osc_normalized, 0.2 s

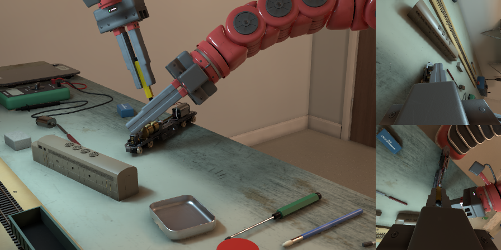R 593 -253 951, -16 29 -94, -51 80 33, 10. L 654 -185 899, 79 -22 -57, 43 -45 78, 0. Camera 991 447 1140, -54 -78 -32, -82 58 -3

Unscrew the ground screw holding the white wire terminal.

[-0.004, 0.001, -0.020, 0.000, 0.000, 0.000, 0.99, 0.000, 0.000, 0.000, 0.000, 0.000, 0.000, 1.00]
